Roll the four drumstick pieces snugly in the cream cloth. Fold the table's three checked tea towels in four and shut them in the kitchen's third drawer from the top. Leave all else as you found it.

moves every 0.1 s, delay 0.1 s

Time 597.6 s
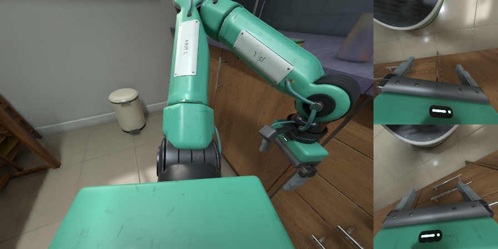C541 R589589236499600500495500600110e601547145 L559587301499600499495501600110e504500369 E586540

B461553501
B464550501
B468545501
B473538500
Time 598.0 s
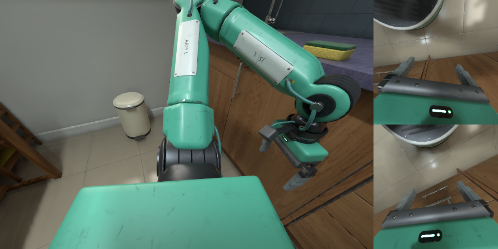C541 R589589236499600500495500600110e602547145 L560588301499600499495501600110e505500368 E586540

B478530500
B485521500
B492511500
hold
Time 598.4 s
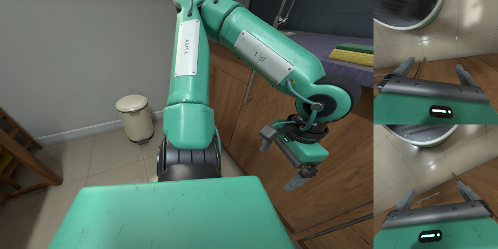C541 R589589236499600500495500600110e602548144 L560588301499600499495501600110e505500368 E586540

hold
hold
R499499500
hold
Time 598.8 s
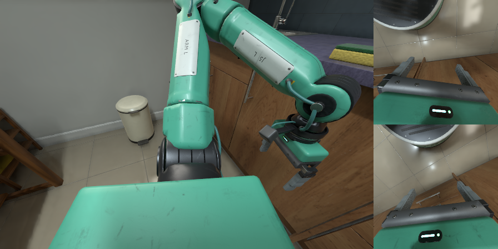C541 R589589236499600500495500600110e601547145 L560587301499600499495501600110e504500369 E586540

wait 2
R499498499 L499497499
R499495499e500496500 L499494499e501495500
R500491500e500492500 L500491500e502491500
R500487500e500488500 L500488500e502487500
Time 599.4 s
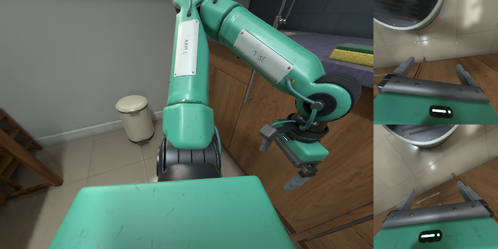C541 R589589236499600500495500600110e601547145 L559587301499600499495501600110e504499369 E586540

R499485499e500486500 L499485499e502485500
R499481499e500483500 L499481499e502481500
R499479499e500480500 L499479499e502478500
R500476500e500478500 L500476500e501477500
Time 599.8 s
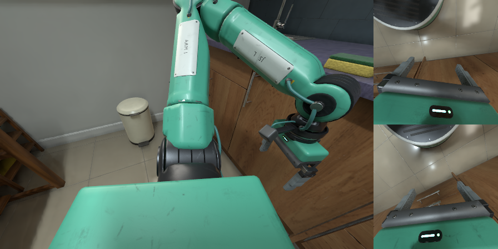C541 R589589236499600500495500600110e601546145 L559587301499600499495501600110e504499369 E586540

R500473500e500477500 L500473500e499477500
R499472499e500476500 L499471499e498478500
R499475499e500478500 L499475499e500478500
R499477499e500479500 L499477499e501478500
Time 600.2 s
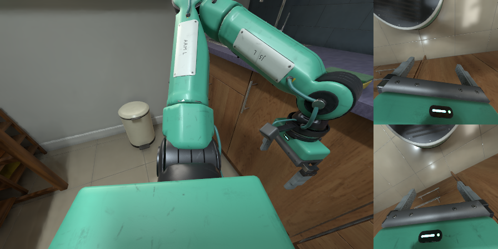C541 R589587236499600500495500600110e601545145 L559586301499600499495501600110e503499369 E586540

R500478500e500479500 L500478499e502478499
R499480499e500480500 L499479499e502479499
R499480499e500481500 L499479500e502479500
R499478499e500480500 L499478500e502478500
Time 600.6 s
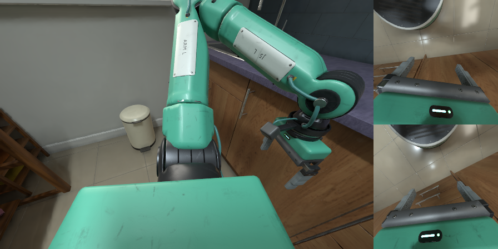C541 R589588236499600500495500600110e601547145 L559586301499600499495501600110e503500369 E586540

R500476500e500478500 L500477499e502477499
R500478499e500479500 L500478499e502478499
R499478499e500479500 L499478499e501479500
R499478499e500480500 L499478499e501479500
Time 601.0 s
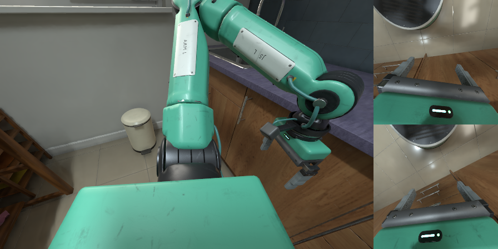C541 R589587236499600500495500600110e601545145 L560586301499600499495501600110e503499369 E586540

R499478500e500480500 L499478499e501479500
R499480499e500481500 L499479499e502479500
R499479499e500480500 L499479499e502478500
R499477499e500479500 L499477499e501478500
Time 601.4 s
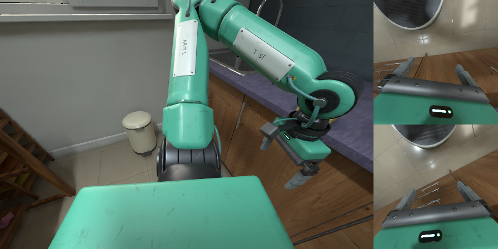C541 R589587236499600500495500600110e601545145 L559586301499600499495501600110e503499369 E586540

R500477499e500479500 L500477500e501478500
R500478499e500480500 L500478500e502478500
R499478499e500479500 L499478499e502478499
R499478499e500479500 L499478499e501478499
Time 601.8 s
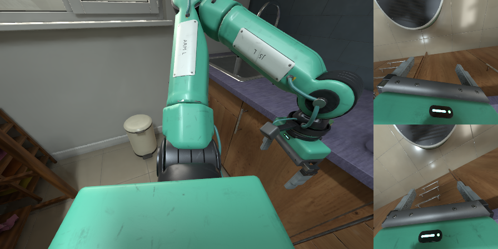C541 R589587236499600500495500600110e601546145 L560586301499600499495501600110e503499369 E586540

R499479499e500480500 L499478499e501479500
R499480499e500481500 L499479499e502479500
R499478500e500480500 L499478499e502479500
R499478499e500480500 L499478499e502478500
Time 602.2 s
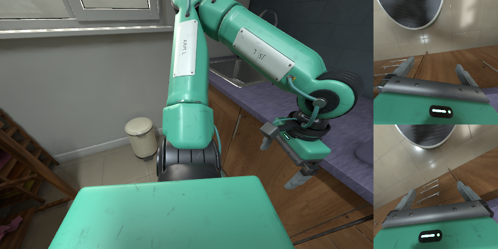C541 R589587236499600500495500600110e601545145 L559586301499600499495501600110e503499369 E586540

R499478499e500479500 L499478499e502478500
R500478499e500479500 L499478499e502478499
R500477499e500479500 L500477499e501478499
R499479499e500481500 L500479499e502479499
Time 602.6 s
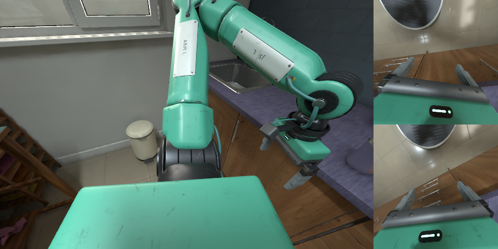C541 R589587236499600500495500600110e601545145 L559586301499600499495501600110e503499369 E586540

R499480499e500481500 L499480499e502480500
R499480499e500481500 L499480500e502480500
R499479499e500480500 L499479500e501479500
R499479499e500480500 L499478499e502479500
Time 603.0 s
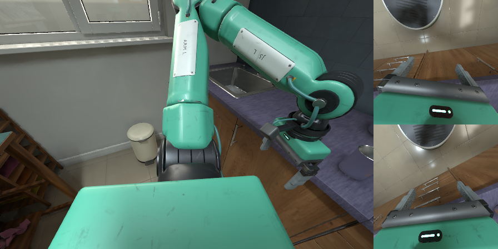C541 R589587236499600500495500600110e601545145 L560586301499600499495501600110e503499369 E586540

R499478499e500480500 L499478499e502478500
R499477499e500479500 L499477499e502478499
R499478499e500479500 L499478499e502478499
R499479499e500480500 L499479499e502478499
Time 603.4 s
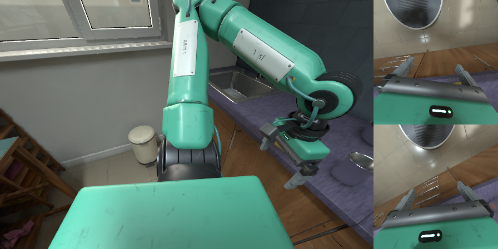C541 R589587236499600500495500600110e601545145 L559586301499600499495501600110e503499369 E586540

R499481499e500482500 L499481499e503479500
R499484499e501483500 L499483499e505479500
R499487499e501486500 L499487499e504483500
R499491499e500491500 L499491499e503489499
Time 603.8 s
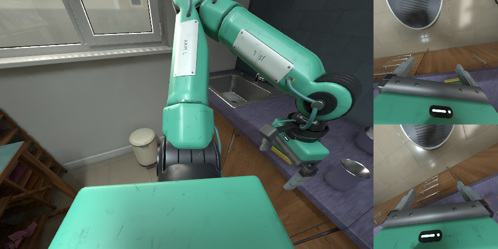C541 R589589236499600500495500600110e601547145 L559587301499600499495501600110e504499369 E586540

R499494499 L499494499e501495499
hold
hold
hold
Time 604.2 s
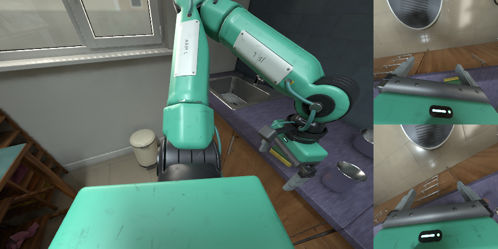C541 R589589236499600500495500600110e601547145 L559588301499600499495501600110e504500369 E586540

hold
B500500497
B500500494
B500500489
B500500485
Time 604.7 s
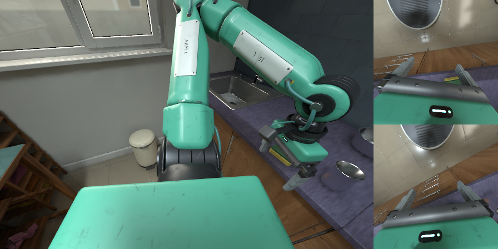C541 R589589236499600500495500600110e601547144 L559587301499600499495501600110e505500368 E586540

B500500480
B500500477
B500500472
B500500468
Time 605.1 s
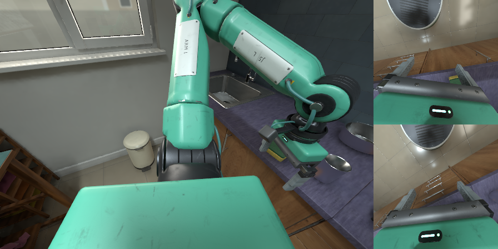C541 R589589236499600500495500600110e600547143 L559587301499600499495501600110e505500368 E586540

B500500464
B500500461
B500500457
B500500453
